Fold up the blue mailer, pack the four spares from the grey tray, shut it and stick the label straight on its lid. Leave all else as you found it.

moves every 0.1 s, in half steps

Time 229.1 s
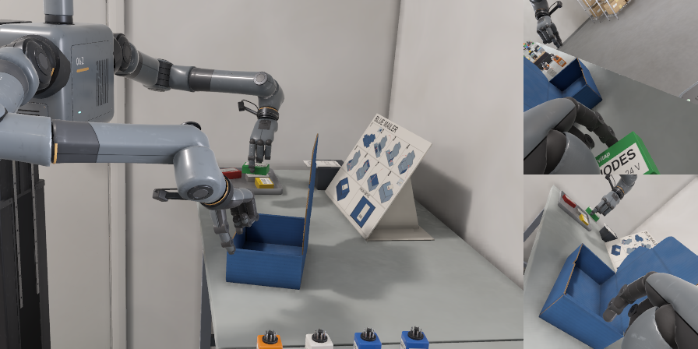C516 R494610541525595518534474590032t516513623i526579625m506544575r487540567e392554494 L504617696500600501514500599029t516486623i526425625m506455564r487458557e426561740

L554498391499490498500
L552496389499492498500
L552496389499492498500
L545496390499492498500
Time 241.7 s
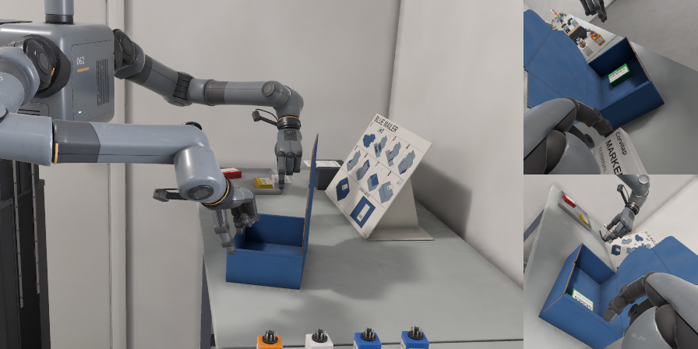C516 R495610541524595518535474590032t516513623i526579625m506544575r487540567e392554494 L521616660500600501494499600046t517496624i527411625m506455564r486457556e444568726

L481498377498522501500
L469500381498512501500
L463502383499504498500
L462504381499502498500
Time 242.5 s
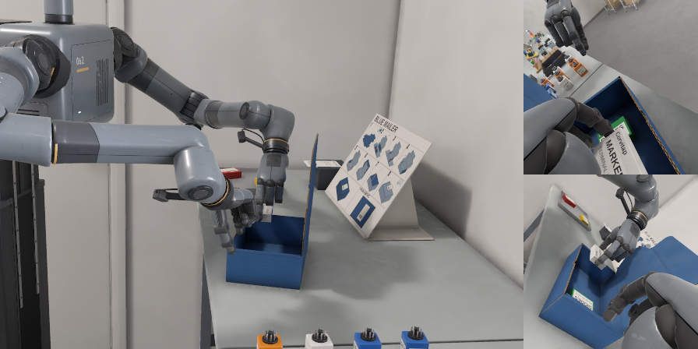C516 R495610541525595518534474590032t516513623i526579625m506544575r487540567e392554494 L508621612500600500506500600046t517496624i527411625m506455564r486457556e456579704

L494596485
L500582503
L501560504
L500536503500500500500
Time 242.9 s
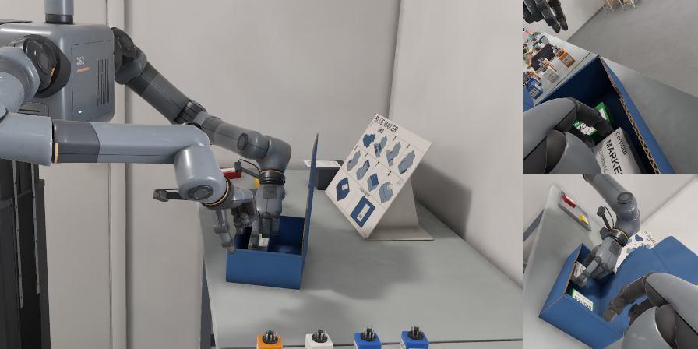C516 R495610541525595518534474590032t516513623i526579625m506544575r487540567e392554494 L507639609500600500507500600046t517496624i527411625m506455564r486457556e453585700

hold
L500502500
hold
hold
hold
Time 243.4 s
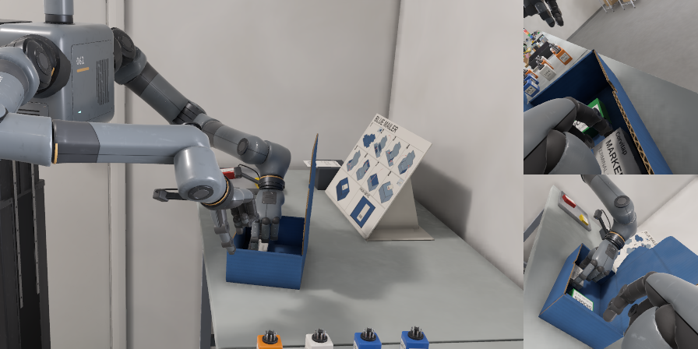C516 R495610541524595518534474590032t516513623i526579625m506544575r487540567e392554494 L506643609500600500507500600046t517496624i527411625m506455564r486457556e453585699

L500502500t501491500i499510500
Lt500497500i499503500
L500502500t500501500i500499500
Lt500501500i500499500
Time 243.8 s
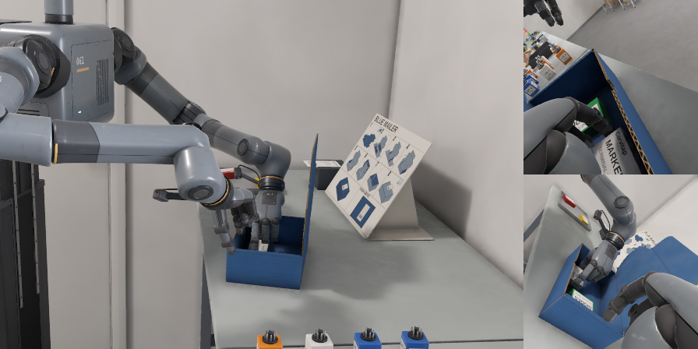C516 R495610541525595518534474590032t516513623i526579625m506544575r487540567e392554494 L507643609500600500507500600048t517497623i527410625m506455564r486457556e453585699

Lt500501500i500498500
Lt500502500i500498500
Lt500503500i500497500
hold
L500492500m500501505r500502504
L500462500t500507500i500494500m500500506r500501505
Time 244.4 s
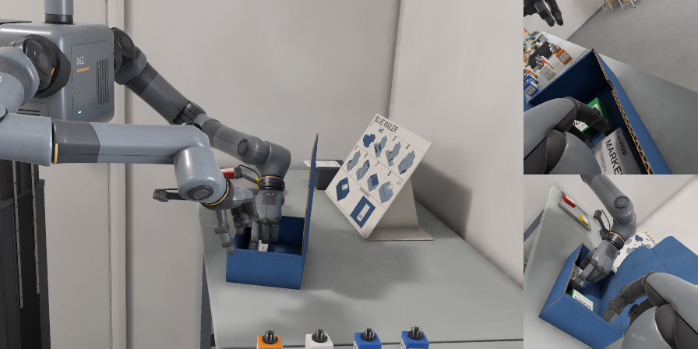C516 R495610541524595518534474590032t516513623i526579625m506544575r487540567e392554494 L507643609500600500507500600053t517501623i528407625m506455565r487458557e453585699

L501426502t500507500i501493500m500500506r500501505
L503400508m500500506r500501506
L508394524e517460530
L520422560500498500500m500501503r500501504
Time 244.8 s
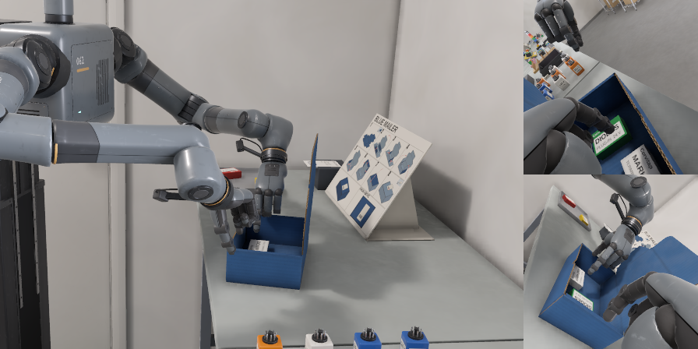C516 R495610541525595518534474590032t516513623i526579625m506544575r487540567e392554494 L508623611501600500507500600064t517508623i529399625m506456573r487460565e456579704

L530460595
L536484613500498503500m500500501r500500501
L537492617
L537496617500498500500
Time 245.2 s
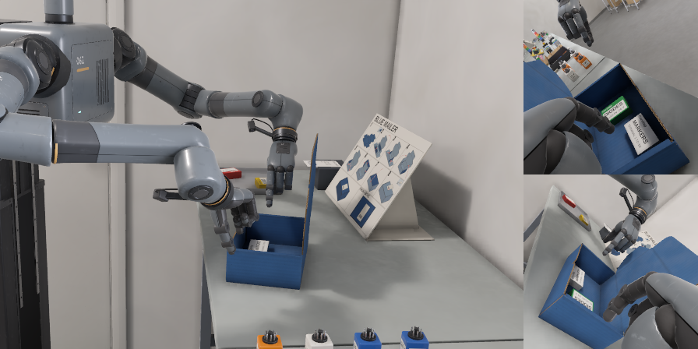C516 R495610541525595518534474590032t516513623i526579625m506544575r487540567e392554494 L515617634500600500505500600064t517508623i529399625m506456574r487460567e452573715

L534498617502496499500
L524500617
L515500618502496499500
L503504622500494497500
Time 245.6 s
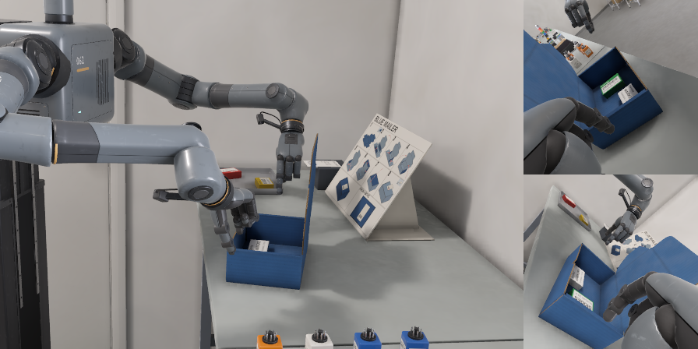C516 R495610541525595518534474590032t516513623i526579625m506544575r487540567e392554494 L521617660501600500502500600064t517508623i529399625m506456575r487460567e446569725

L493508622500492497500
L486510619502492496500
L483510619501492494500e449472542
L481510619501492494500
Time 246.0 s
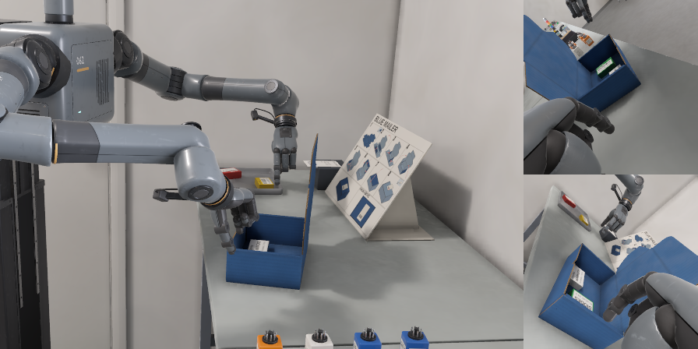C516 R495610541525595518534474590032t516513623i526579625m506544575r487540567e392554494 L519619686505600500496500600064t517508623i529399625m506456575r487460567e434564735

L481510619502492496500
L481510619502492496500
L482510620502490496500
L482510620501490494500
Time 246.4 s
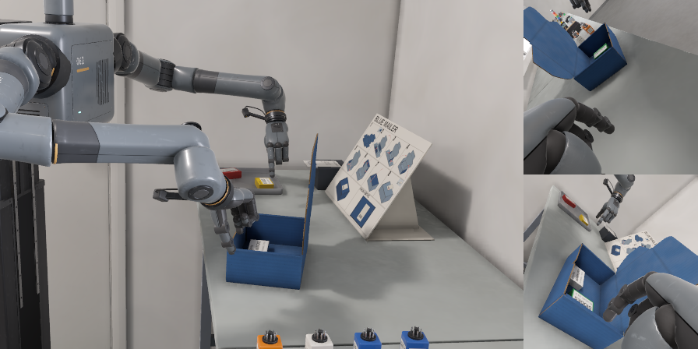C516 R495610541525595518534474590032t516513623i526579625m506544575r487540567e392554494 L515621713509600501489500599064t517508623i529399625m506456575r487460567e425559740

L482510617501492494500
L483510615502492496500e488490507
L484510609502492496500e495492504
L487508589500494497500e500494500
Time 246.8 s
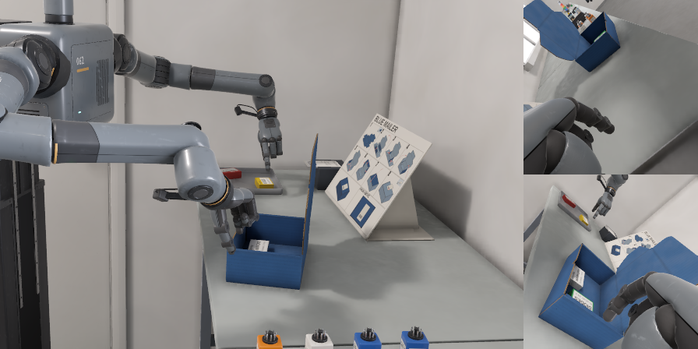C516 R495610541525595518534474590032t516513623i526579625m506544575r487540567e392554494 L512623736512599502484500599064t517508623i529399625m506456575r487460567e421558742

L490506564500496497500e504500499
L495502534502498499500
hold
hold
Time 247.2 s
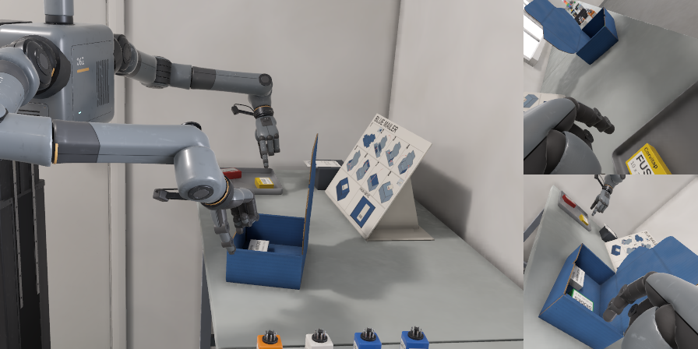C516 R495610541525595518534474590032t516513623i526579625m506544575r487540567e392554494 L510624748514599502481501598064t517508623i529399625m506456575r487460567e422558742

hold
hold
hold
L500530500
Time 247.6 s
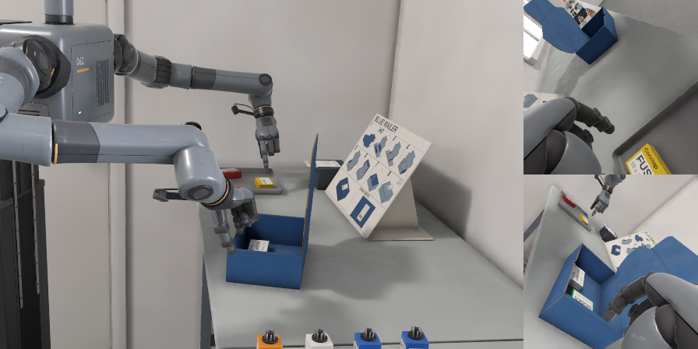C516 R495610541525595518534474590032t516513623i526579625m506544575r487540567e392554494 L510625748514599503481500598064t517508623i529399625m506456575r487460567e422558742

L498560501
L500568500
R500500500 L503562500
L501552502
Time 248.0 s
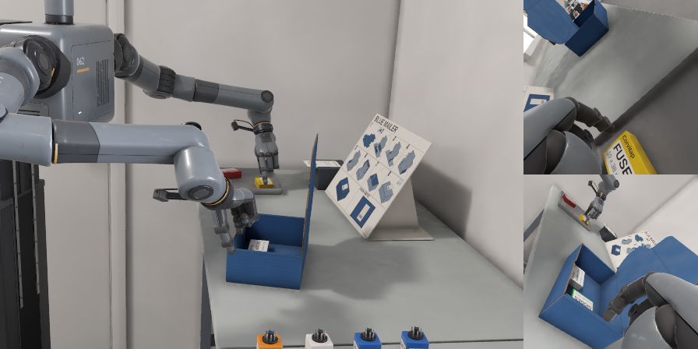C516 R495610541524595518534474590032t516513623i526579625m506544575r487540567e392554494 L511639748514599502481501598064t517508623i529399625m506456575r487460567e425565738

L500540500
L500522500
hold
hold
hold
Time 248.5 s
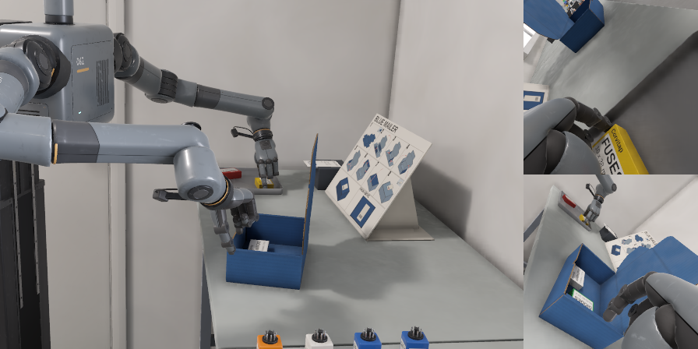C516 R494610541525595518534474590032t516513623i526579625m506544575r487540567e392554494 L511643747514599502481500598064t517508623i529399625m506456575r487460567e427568736

Lt500494500i499506500
hold
Lt500495500i500505500
Lt500495500i500505500
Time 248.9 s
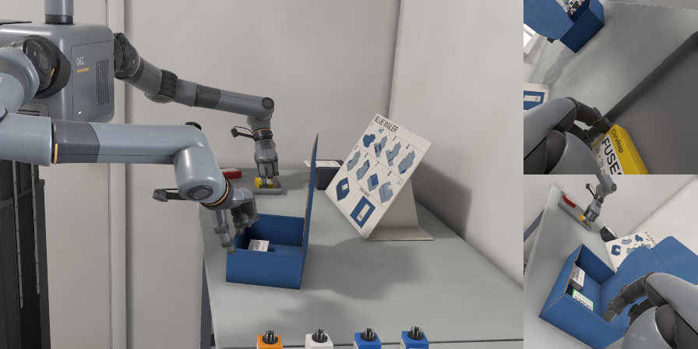C516 R494610541524595518534474590032t516513623i526579625m506544575r487540567e392554494 L511643748514599502481500598055t517502624i528406625m506456575r487460567e427568736

Lt500495500i500505500
Lt500495500i500505500
Lt500497500i500503500
Lt500492501i499507501m500500498r500500498
Lt500487501i499512501m500500497r500500497
Lt501488501m500500497r500500497
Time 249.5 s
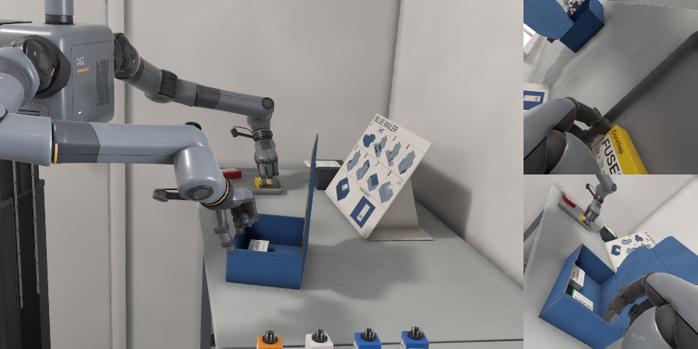C516 R495610541525595518534474590032t516513623i526579625m506544575r487540567e392554494 L511643748514599502481500598049t516498624i528409625m506456573r487460565e427568736

Lt502488500i499513500m500500497r500500497
Lm500500497r500500497
Lm500500497r500500497
Lt502487501m500500497r500500497
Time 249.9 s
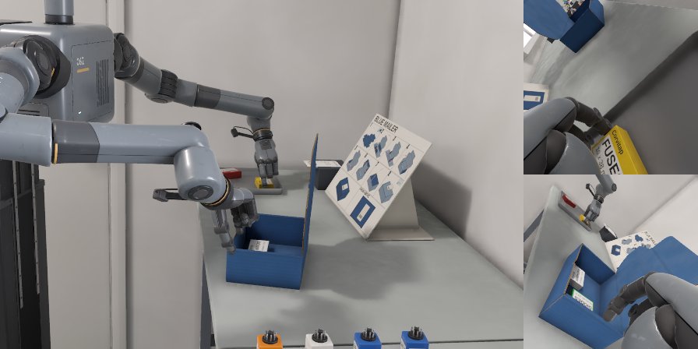C516 R495610541524595518534474590032t516513623i526579625m506544575r487540567e392554494 L511643748514599502481500598049t516498623i528410625m506456569r487460561e427568736

hold
L498478501m500500497r500499497
L498444501
L500412490m500500497e473454527
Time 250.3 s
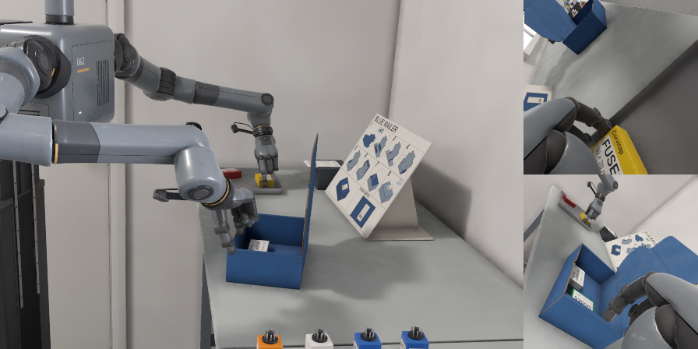C516 R495610541524595518534474590032t516513623i526579625m506544575r487540567e392554494 L511638748514599502481500598049t516498624i528410625m506456566r487459558e425565738

L501394477m500499498r500499499e471444529
L506408448500504500500e475452521
L512444412500508500500
L517474388498508501500
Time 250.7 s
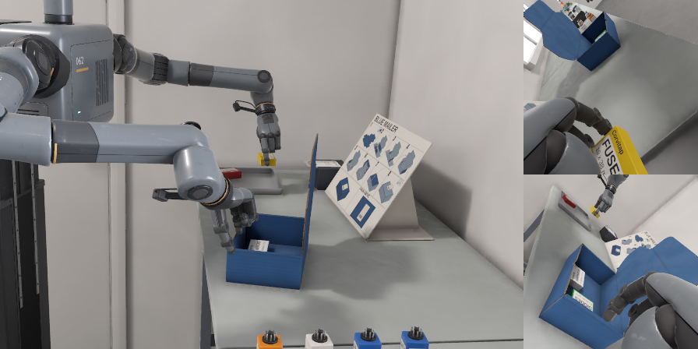C516 R494610541525595518534474590032t516513623i526579625m506544575r487540567e392554494 L512620736514599503484500599050t516498624i528410625m506455564r487458557e420555743

L519490381498508501500
L518494380500508500500
L515494379499508498500e521508492
L515494379499508498500
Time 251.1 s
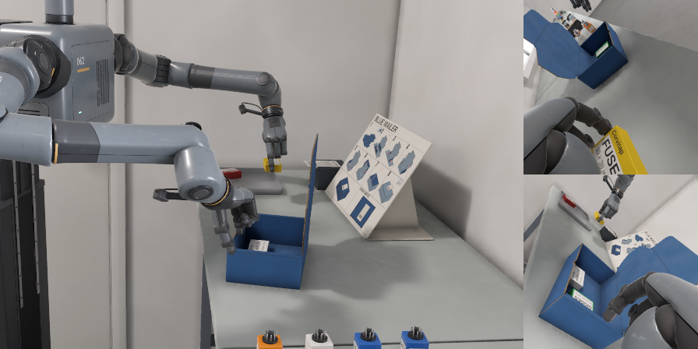C516 R495610541524595518534474590032t516513623i526579625m506544575r487540567e392554494 L515618710514599502490500599050t516498624i528410625m506455564r487458557e423557742

R500500500 L515496382499508498500
L518496383499510498500
L518494383498510501500
L517494381498508501500
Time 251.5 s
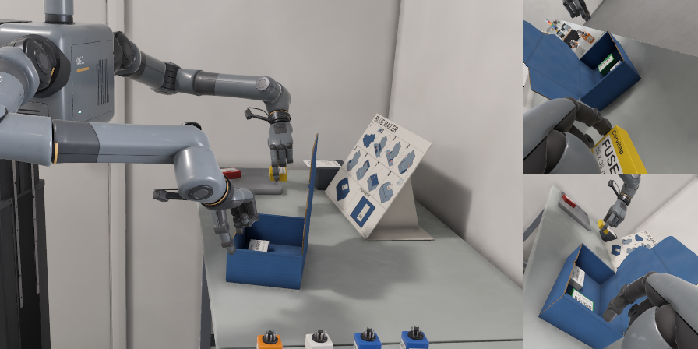C516 R495610541524595518534474590032t516513623i526579625m506544575r487540567e392554494 L519617683514599501497500600050t516498624i528410625m506455564r487458557e432562737

L515496379499508498500
L510496378499508498500
L503496379500506500500
L495498379499504498500
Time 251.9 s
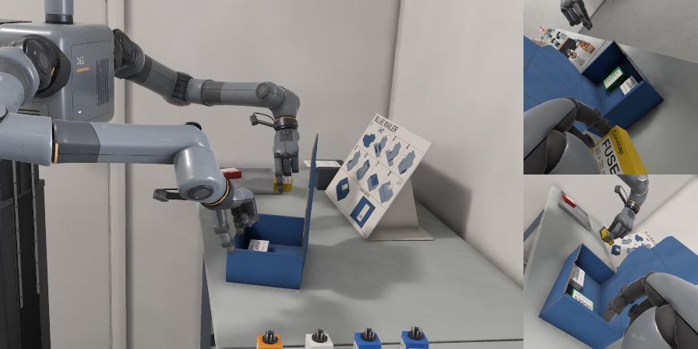C516 R495610541524595518534474590032t516513623i526579625m506544575r487540567e392554494 L521616656514599500502500600050t516498624i528410625m506455564r487458557e443568727

L488500380499504498500
L481500380
L478500379499502498500
L478504382499504498500
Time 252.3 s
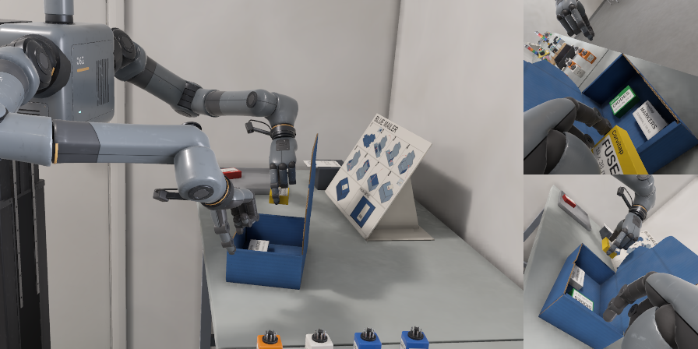C516 R495610541524595518534474590032t516513623i526579625m506544575r487540567e392554494 L517616630514599500505500600050t516498624i528410625m506455564r487458557e451574716

L481510383
L492534402
L510570433
L522592466
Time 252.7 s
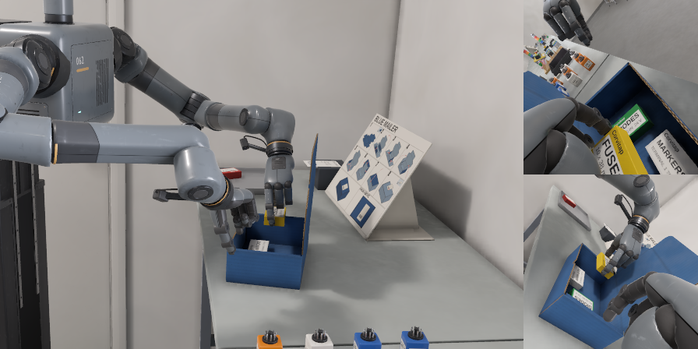C516 R495610541525595518534474590032t516513623i526579625m506544575r487540567e392554494 L516624608514599500506499600049t516498624i528410625m506455564r487458557e457579701

L524592489
L520576500
L511556504
L502532503
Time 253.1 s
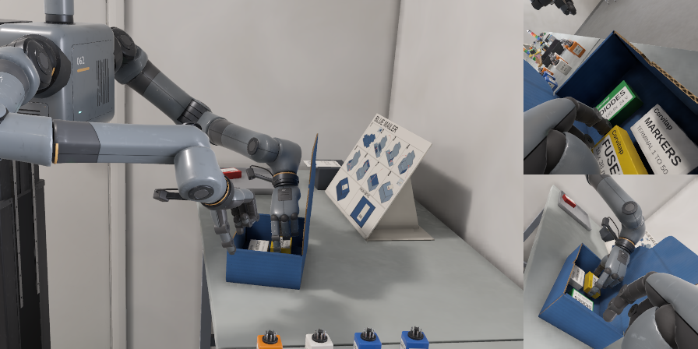C516 R495610541524595518534474590032t516513623i526579625m506544575r487540567e392554494 L520640606514599499506500600049t516498624i528410625m506455564r487458557e457583695

L500512503
L500502500500500500500
hold
hold
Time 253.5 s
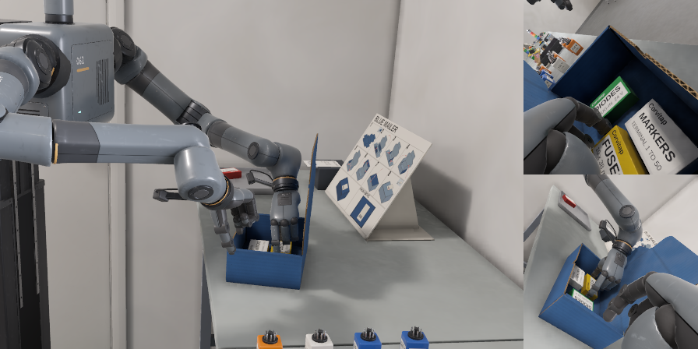C516 R495610541524595518534474590032t516513623i526579625m506544575r487540567e392554494 L520643606514599499506500600049t516498624i528410625m506455564r487458557e456584694

L500502500t501494500i499506500
Lt500501500i500501500
L498502501i500499500
Lt500501500i500499500
Lt500501500i500498500
Lt500502500i500498500
Li500498500
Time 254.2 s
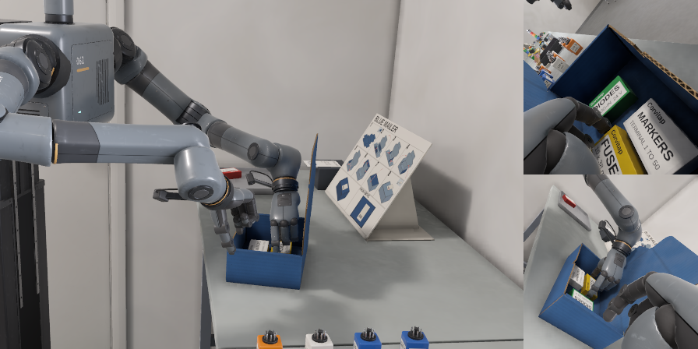C516 R495610541524595518534474590032t516513623i526579625m506544575r487540567e392554494 L520643607514599499506500600055t516502623i528406625m506455564r487458557e456584694

Lm500501503r500501502
L500492500t501502500i500498500m500501507r500501505
L491462502t501506500i501494500m500502507r500502506
L481426504m500500506r500501506e507478532
L475400513m500500504r500500505
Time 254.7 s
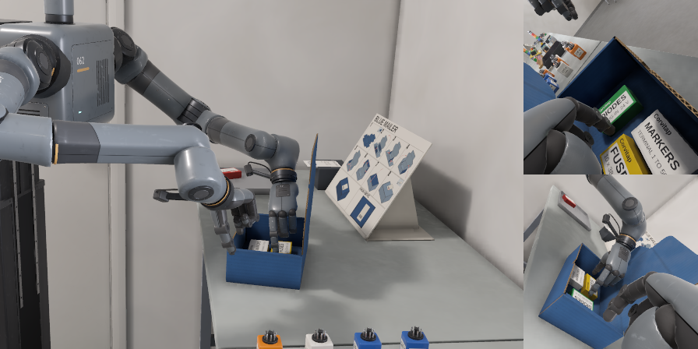C516 R495610541524595518534474590032t516513623i526579625m506544575r487540567e392554494 L518635607514599499506500600063t517508623i528400625m506457571r487460563e457582698

L477394529500500503500i500499500m500499503
L491422566500500507500m500500502
L509458603500498510500
L520482622500498510500
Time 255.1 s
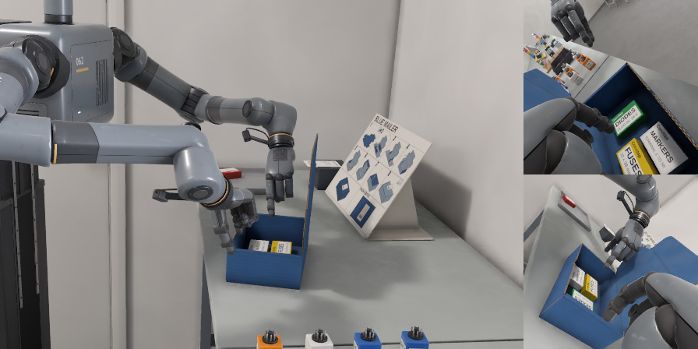C516 R494610541525595518534474590032t516513623i526579625m506544575r487540567e392554494 L516618620511599499505500600064t517508623i529399625m506456574r487460566e455575710

L524492627501498512500
L523496625501496512500
L519496623500492510500
L506498622502482509500
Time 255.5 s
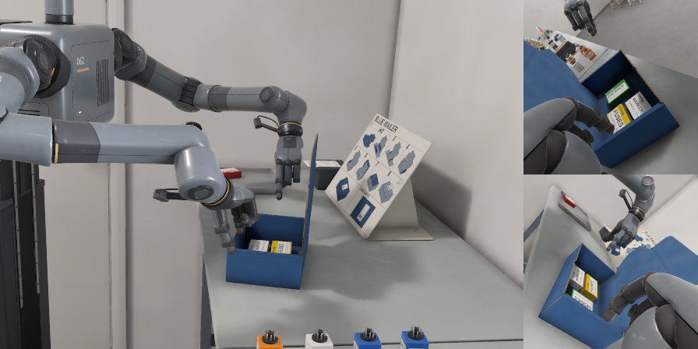C516 R495610541524595518534474590032t516513623i526579625m506544575r487540567e392554494 L520617644505600499503501600064t517508623i529399625m506456575r487460566e449570722

L493502625504470505500
L476504622504456502500
L462506620504446499500
L455506618504440499500
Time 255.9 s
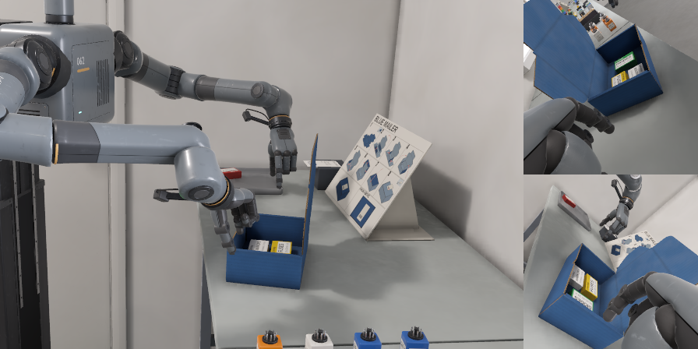C516 R495610541524595518534474590032t516513623i526579625m506544575r487540567e392554494 L516618675501600502470498595064t517508623i529399625m506456575r487460566e432563737

L456506615505438496500
L456508612505438496500
L456510612504438499500
L454510613504438499500
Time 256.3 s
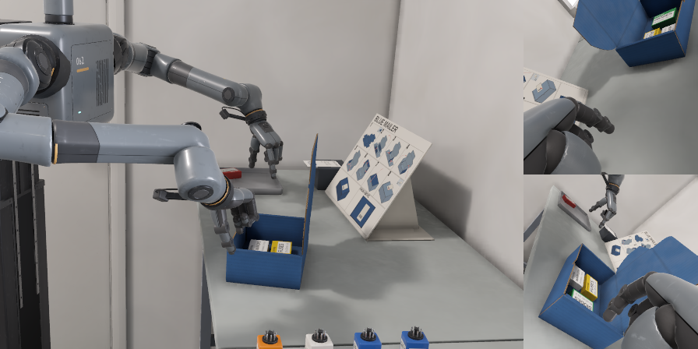C516 R495610541525595518534474590032t516513623i526579625m506544575r487540567e392554494 L507619701501600506429497571064t517508623i529399625m506456575r487460566e410548746

L453512614504438499500e405492506
L452512617506438498500
L455510620506438498500
L453512622506436498500
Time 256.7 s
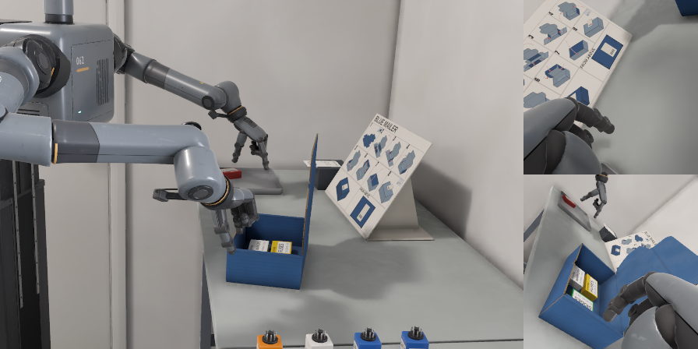C516 R494610541525595518534474590032t516513623i526579625m506544575r487540567e392554494 L497620726500600509405497531064t517508623i529399625m506456575r487460566e390549746

L453512622504434499500
L452512620504436499500
L452514620504436499500
L455514618504438499500
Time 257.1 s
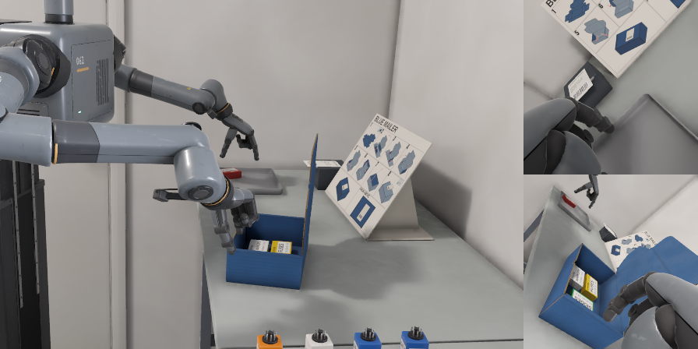C516 R495610541525595518534474590032t516513623i526579625m506544575r487540567e392554494 L487622752496599511401498483064t517508623i529399625m506456575r487460566e377558741

L458512611506440501500e483532483
L465512588506452501500e492524489
L475510563504464499500
L483508535503480500500
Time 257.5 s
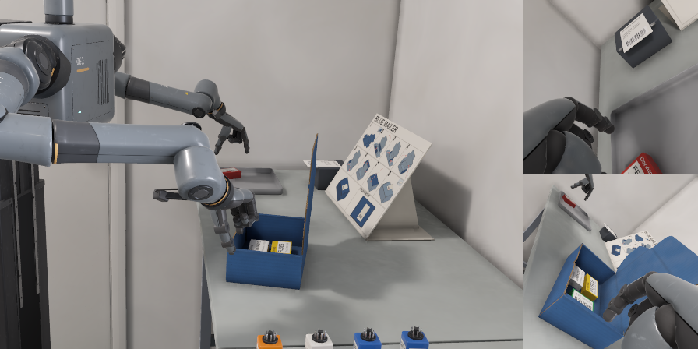C516 R495610541524595518534474590032t516513623i526579625m506544575r487540567e392554494 L480623772493599512414500449064t517508623i529399625m506456575r487460566e374563739

L494504512
hold
hold
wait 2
L499502498
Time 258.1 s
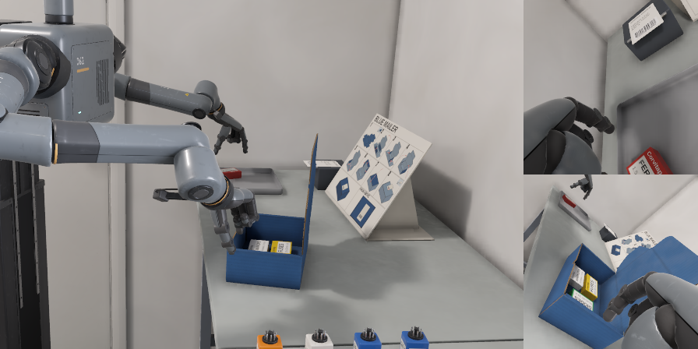C516 R495610541525595518534474590032t516513623i526579625m506544575r487540567e392554494 L480624774492599512415500447064t517508623i529399625m506456575r487460566e374564738

hold
hold
hold
L498530501
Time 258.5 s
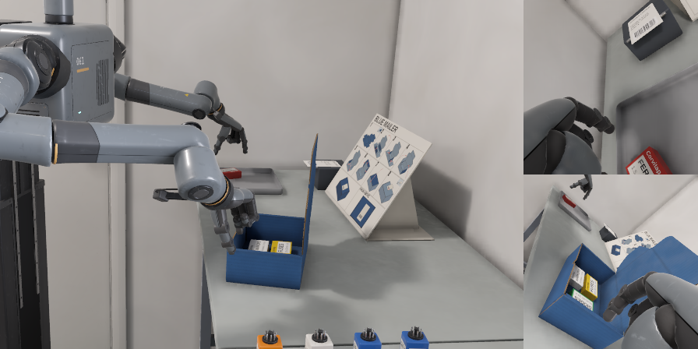C516 R495610541525595518534474590032t516513623i526579625m506544575r487540567e392554494 L480625773493599513415500447064t517508623i529399625m506456575r487460566e374564738

L496558501
L496566501500502500500
L498562501
L498552501
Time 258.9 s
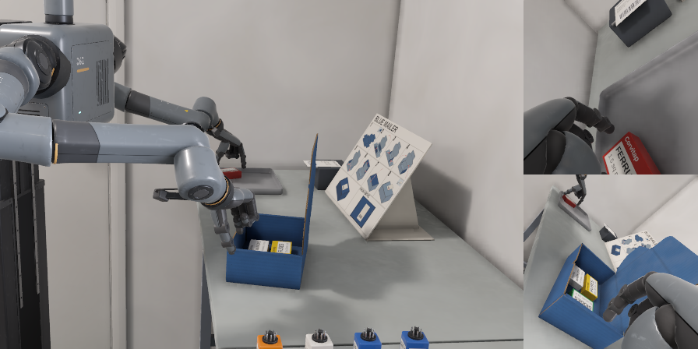C516 R495610541525595518534474590032t516513623i526579625m506544575r487540567e392554494 L479639774492599512415500448064t517508623i529399625m506456575r487460566e376570736

L499540498
L499524498
hold
hold
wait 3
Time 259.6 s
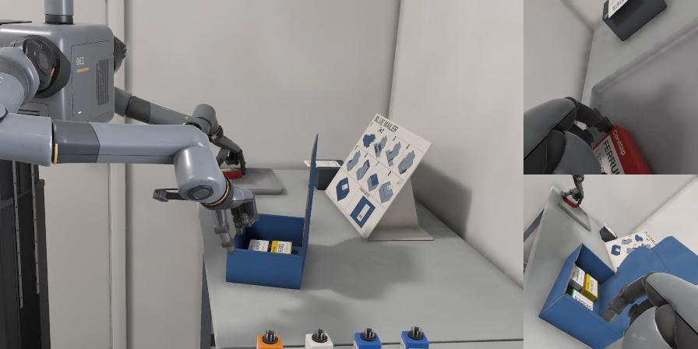C516 R495610541525595518534474590032t516513623i526579625m506544575r487540567e392554494 L479643774493599512415500448064t517508623i529399625m506456575r487460566e377573735

L498498501
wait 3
Lt500494500i499506500
hold
Lt500495500i500505500
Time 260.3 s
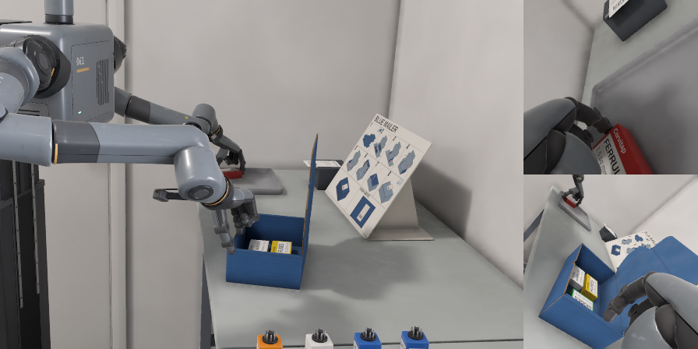C516 R495610541525595518534474590032t516513623i526579625m506544575r487540567e392554494 L479643774493599512415500448056t517503624i528405625m506456575r487460566e376573735

Lt500496500i500505500
Lt500495500i500505500
Lt500498500i500501500
Lt500496501i500504501
Lt500491501i499509501m500500497r500500497
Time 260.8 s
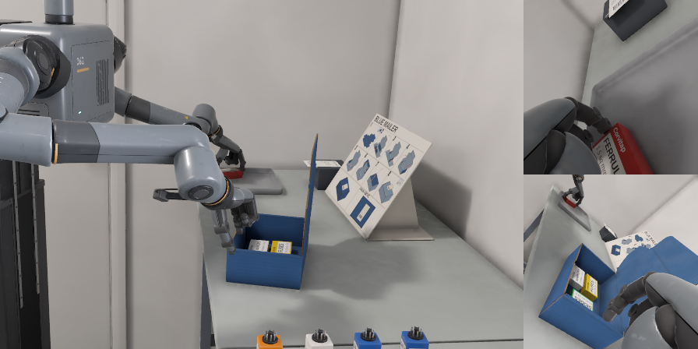C516 R495610541525595518534474590032t516513623i526579625m506544575r487540567e392554494 L479643774493599512415500448053t517501624i528407625m506456575r487460566e376573735

Lt500487501i499513501
Lm500500497r500500497
Lt501488501m500500497r500500497
Lt502488501m500500497r500500497
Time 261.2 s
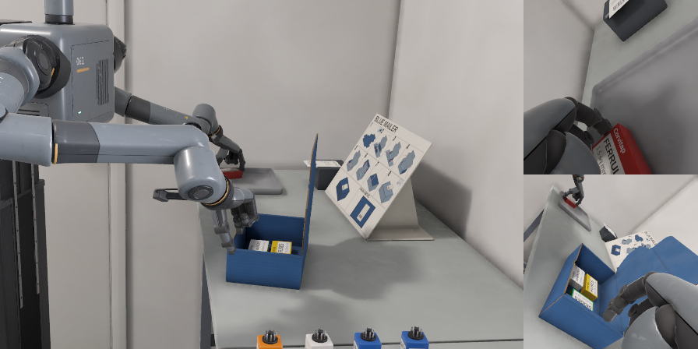C516 R495610541525595518534474590032t516513623i526579625m506544575r487540567e392554494 L479643774493599512415500448050t516499624i528409625m506456571r487460562e376573735

Lm500500497r500500497
hold
Lm500500497r500499497
L500480500
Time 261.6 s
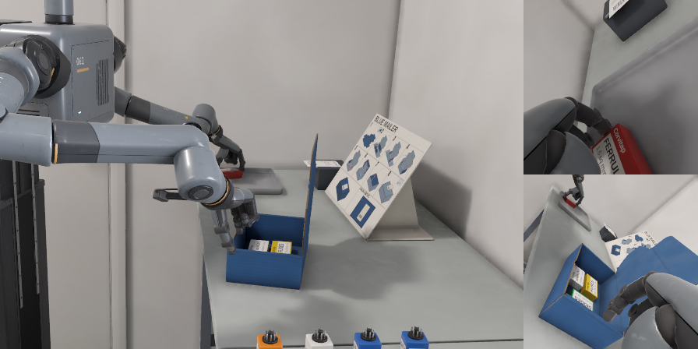C516 R495610541524595518534474590032t516513623i526579625m506544575r487540567e392554494 L479642774493599512415500448050t516499624i528409625m506456567r487459558e376573735

L500444500t502489501m500500497r500499498e492464516
L504412492500506500500
L508396474500514500500
R499500498 L520410446500526500500m500499499r500499499
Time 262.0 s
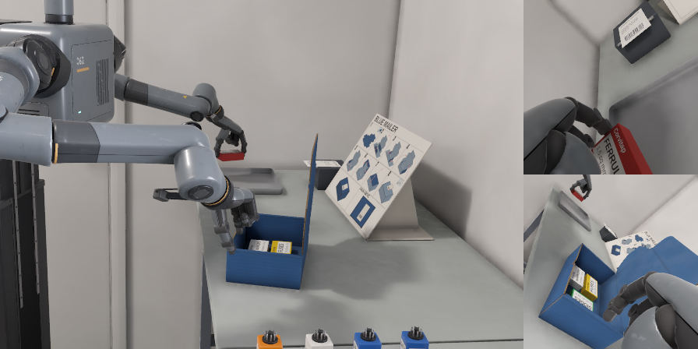C516 R495610541525595518534474590032t516513623i526579625m506544575r487540567e392554494 L480623770494599513411501454050t516499624i528409625m506456564r487458557e373563738

L533446413498544501500
L540478393498556501500
L543492386500560500500
L542498385500562500500e535464521
